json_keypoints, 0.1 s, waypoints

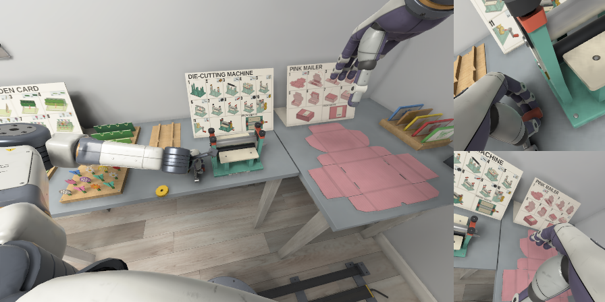R 481 -137 405, 0 0 -100, 100 0 0, 96, tips 15 -12 123, 21 106 124, 4 106 125, -13 107 122, -28 104 102. L 488 213 17, 8 -18 -98, -92 -40 0, 11, tips 16 -35 123, 24 -61 124, 7 -62 125, -10 -42 57, -22 -41 51. Base. Camera 128 18 540, 67 16 -72, 23 -97 0
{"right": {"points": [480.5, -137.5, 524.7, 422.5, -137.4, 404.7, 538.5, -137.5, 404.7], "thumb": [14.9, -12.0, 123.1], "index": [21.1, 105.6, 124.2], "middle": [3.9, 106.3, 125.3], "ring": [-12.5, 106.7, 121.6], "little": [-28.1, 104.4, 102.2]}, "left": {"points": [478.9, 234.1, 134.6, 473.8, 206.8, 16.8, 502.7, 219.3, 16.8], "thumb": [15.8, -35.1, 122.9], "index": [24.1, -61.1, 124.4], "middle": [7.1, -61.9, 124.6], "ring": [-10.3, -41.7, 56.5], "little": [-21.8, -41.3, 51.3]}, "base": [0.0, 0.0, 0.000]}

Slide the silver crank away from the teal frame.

{"right": {"points": [480.6, -137.4, 524.6, 422.6, -137.3, 404.6, 538.6, -137.4, 404.6]}, "left": {"points": [477.9, 235.4, 135.1, 477.8, 210.5, 17.3, 496.2, 218.3, 17.3], "thumb": [18.0, -59.5, 112.5], "index": [21.2, -48.3, 119.5], "middle": [5.2, -47.9, 118.6], "ring": [-10.2, -43.5, 55.6], "little": [-21.1, -40.5, 52.0]}, "base": [0.0, 0.1, 0.000]}
